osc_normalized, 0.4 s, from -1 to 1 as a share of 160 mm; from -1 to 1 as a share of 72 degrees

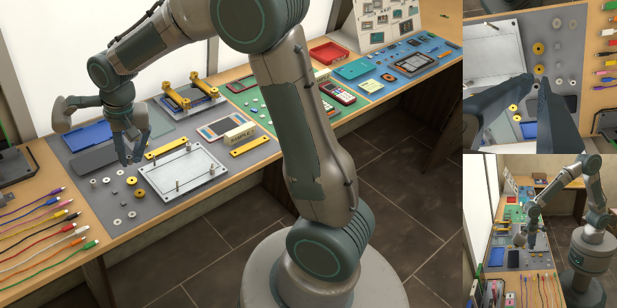R 531 -45 77, 0 1 -100, 74 67 1, 13. Base. Camera 22 474 760, 30 -67 -68, -88 -47 6

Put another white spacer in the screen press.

[-0.125, -0.340, -0.009, -0.001, -0.001, -0.145, 0.84, 0.000, 0.000, 0.000]
